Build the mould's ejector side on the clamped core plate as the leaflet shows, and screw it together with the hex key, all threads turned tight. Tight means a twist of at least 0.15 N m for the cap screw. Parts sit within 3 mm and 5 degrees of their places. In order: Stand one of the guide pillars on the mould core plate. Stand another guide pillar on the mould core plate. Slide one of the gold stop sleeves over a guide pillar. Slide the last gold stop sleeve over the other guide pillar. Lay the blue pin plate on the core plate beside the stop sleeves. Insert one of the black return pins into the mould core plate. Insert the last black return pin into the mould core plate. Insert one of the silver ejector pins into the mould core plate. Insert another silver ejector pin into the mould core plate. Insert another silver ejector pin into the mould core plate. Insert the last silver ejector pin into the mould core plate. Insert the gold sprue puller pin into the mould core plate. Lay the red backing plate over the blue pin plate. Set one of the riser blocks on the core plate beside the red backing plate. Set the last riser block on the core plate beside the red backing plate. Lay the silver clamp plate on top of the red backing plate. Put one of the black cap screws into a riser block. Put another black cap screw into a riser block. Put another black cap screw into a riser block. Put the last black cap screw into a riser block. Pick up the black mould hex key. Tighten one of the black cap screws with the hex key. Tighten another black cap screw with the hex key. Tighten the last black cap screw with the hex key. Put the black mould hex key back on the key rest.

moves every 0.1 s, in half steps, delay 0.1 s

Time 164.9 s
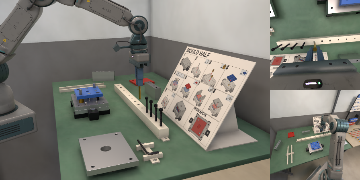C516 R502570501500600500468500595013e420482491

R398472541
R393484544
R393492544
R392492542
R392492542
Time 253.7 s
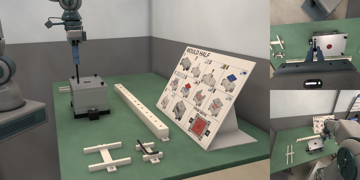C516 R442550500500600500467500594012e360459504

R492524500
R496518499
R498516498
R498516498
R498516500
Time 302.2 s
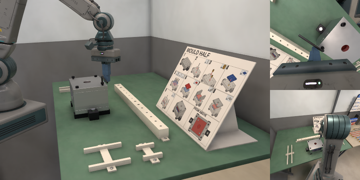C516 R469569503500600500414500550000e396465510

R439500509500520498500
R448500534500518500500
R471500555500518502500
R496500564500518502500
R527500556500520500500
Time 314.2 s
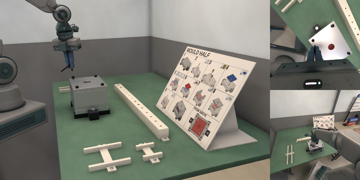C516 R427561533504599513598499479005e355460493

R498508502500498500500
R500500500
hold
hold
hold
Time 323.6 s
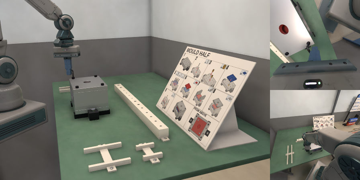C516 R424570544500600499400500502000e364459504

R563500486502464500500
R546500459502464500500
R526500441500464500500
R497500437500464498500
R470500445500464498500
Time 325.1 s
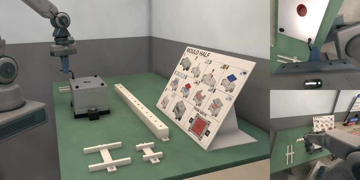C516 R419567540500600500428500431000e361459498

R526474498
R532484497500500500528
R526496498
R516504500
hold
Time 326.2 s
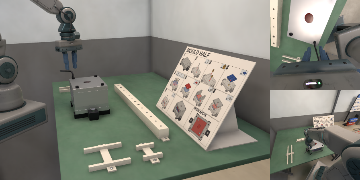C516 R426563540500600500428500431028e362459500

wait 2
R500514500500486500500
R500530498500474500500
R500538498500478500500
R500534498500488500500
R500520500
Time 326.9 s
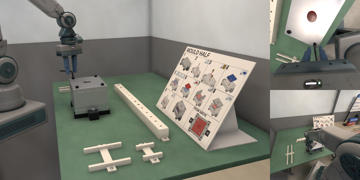C516 R426568539500600500437500422028e364459502

R498506500500500500472
hold
hold
R500500500
R500500500500502500500
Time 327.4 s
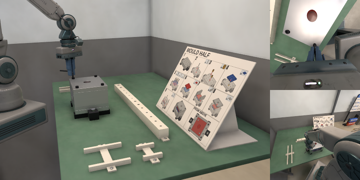C516 R426570540500600500438500421005e365459504

R502500502500518500500
R502500502500538500500
R505500503500562500500
R505500503500582500500
R506500501500592500500
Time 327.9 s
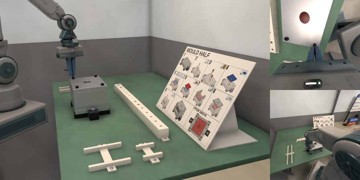C516 R426570540500600500416500446005e365459505

R506500501500596500500
R506500499500596500500
R505500497500598500500
R505500495500598500500
R505502495498598502500
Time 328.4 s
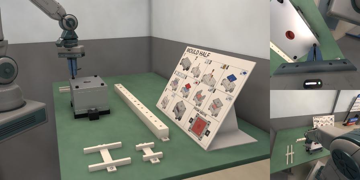C516 R428570540501600501404500528005e366459506

R503502493498596502500
R501502494498590502500
R501502494500574502500
R501502496501554504500
R502502498500532502500
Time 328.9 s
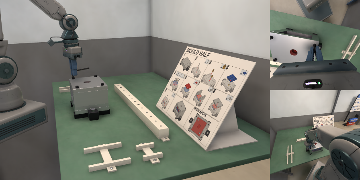C516 R429570539501600500446501584009e366459507

hold
hold
hold
R502502498500492502500
R502502500500478502500
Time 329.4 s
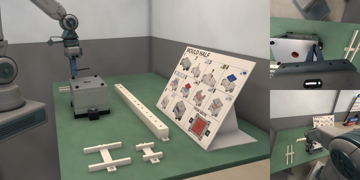C516 R429570539501600499453501588010e366459507

R500502500502466502500
R500502502502460502500
R500502502502462500500
R500502502502470500516
R500502502502482500500
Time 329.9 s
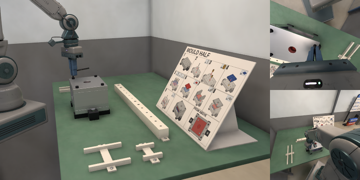C516 R429570539500600500428500570008e366459507

R500500502
hold
R500498502500500502500
R506488509506500511500
R512478518515502521500
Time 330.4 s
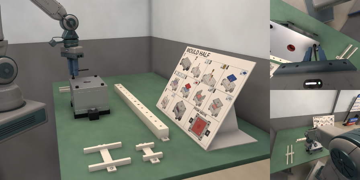C516 R429570540499600501425499566022e366459507

R514482517526502535500
R513492512537502547500
R514500507545502554500
R514500507547502557500e618538581
R513498505547502557500
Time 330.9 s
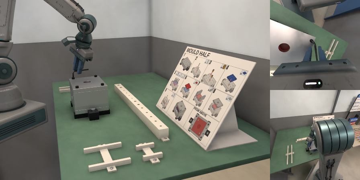C516 R432567543463588529435453560022e380462519

R515496505545502556500
R513496501540502551500
R510496500531502540500
R504496501517500523500
hold
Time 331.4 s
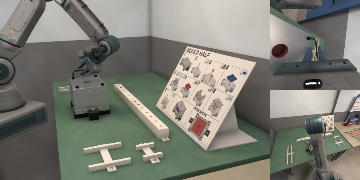C516 R436565544434551555464414537022e410476529

hold
hold
hold
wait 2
R493504506501496504494
R488506511500492508500
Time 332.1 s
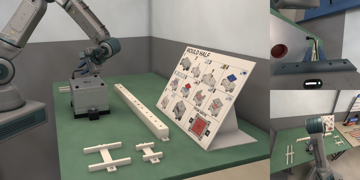C516 R435565544433550555465413536022e412477529

R485508516498492509500
R487506513498492509500
R490502508
R497500503500498502484
R500500500
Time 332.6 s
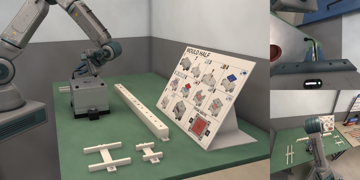C516 R432566547427546550469412535006e414479532

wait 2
R500500500500500498500
R500498498503500493500
R499496496506500489500
R499494496508500488500
R499492496506498490500
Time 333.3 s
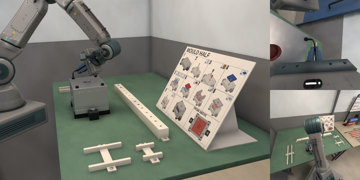C516 R432566547429548551465412533006e412477531

R500490498503498495500
R500488498
R502482498500500498500
R504476491499498496500
R517474468499494488500
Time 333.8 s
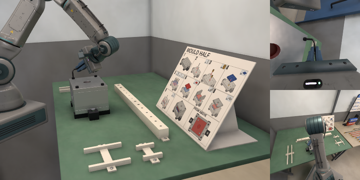C516 R432563546431550552460413530006e409475529

R534478441497490478500
R549488418496486470500
R555500404494482464500
R559506397494480462500
R561506396493480460500e506498480
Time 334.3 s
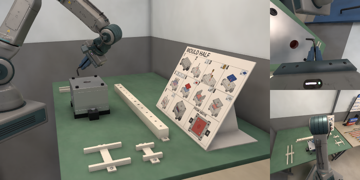C516 R441559530438565544441424528006e407472523

R561506396493482460500e506500482
R559506397493482460500
R561506396493480460500
R559506403492482463500
R538504439495488477500
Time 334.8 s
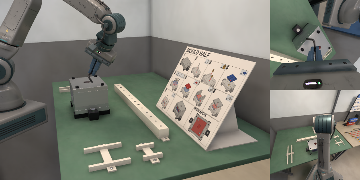C516 R457561504458585532415451519006e409472517

R515502476
hold
hold
hold
hold
R524502460497494484500
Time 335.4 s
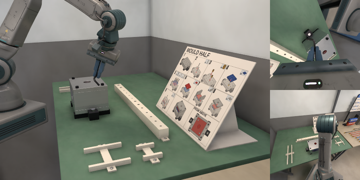C516 R461561496465590528409460515006e410473515

R550502419495486468500
R563502394493482460500
R565502396493480460500
R564502398493480460500
R564502398493482460500e517512464
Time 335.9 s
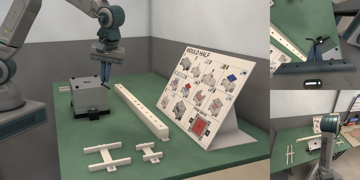C516 R473562477485597521401484505006e412474508

R565500396493482459500
R566500398493482459500
R564500398493482460500
R564500398493482460500
R563506402493482460500
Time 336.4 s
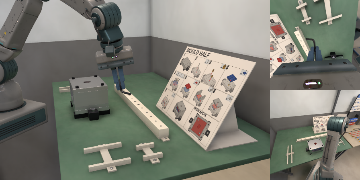C516 R489562451516597516402518489006e417478497

R560520407494484462500
R550550421495486468500e527540437
R539578436496488474500e517540427
R526600458498492482500e496536405
R516606470499496488500e479536394
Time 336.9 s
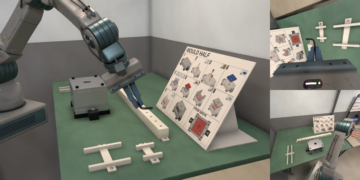C516 R503571430541590516414544474006e422486479

R509604486500498492500e479540404
R505598495499498494500e487542423
R502578500499500496500e494536446
R500554500e499526466
R500526500e500514484
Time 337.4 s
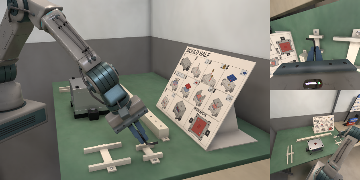C516 R505596425547587516418549472006e419496458

R498510502
hold
hold
hold
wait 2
R502508500498502498500
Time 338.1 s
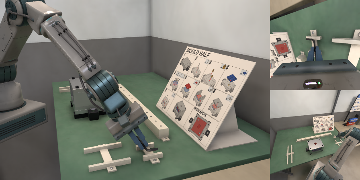C516 R505600426547587516418549472006e419498456

R504518499496502499500
R502520502496502499500e500508492
R500514502e495506489
hold
hold
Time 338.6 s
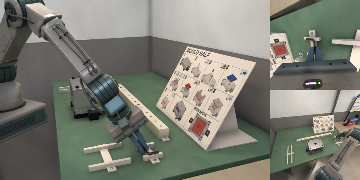C516 R506603426548587513418550472006e419499455

hold
R500504500500500500510
hold
hold
hold
R496494499
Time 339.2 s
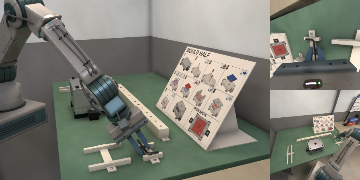C516 R506603426548587513418550472015e418499454

R489480496e480486494
R482464494e469478490
R478454493e463474492
R481448496500500500513e462472496
R487440497e463472498
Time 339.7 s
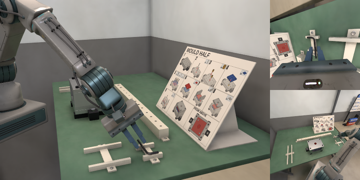C516 R502596424548587513418550472016e413495453

R491430498500500500534e463472498
R496422499e466472503
R500426500500500500510e475476509
R500442500e487482513
R500464500
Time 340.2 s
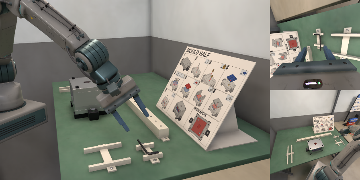C516 R501578424548587512418550472060e404488454

R500484500
hold
hold
hold
hold
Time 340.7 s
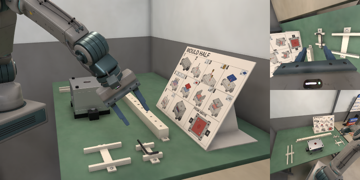C516 R501575424548587512418549472060e403486455

hold
hold
hold
hold
hold
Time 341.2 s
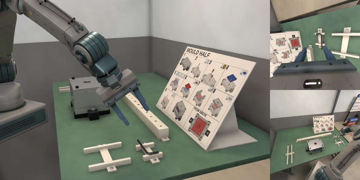C516 R501575424548587512418549472060e403486455

done
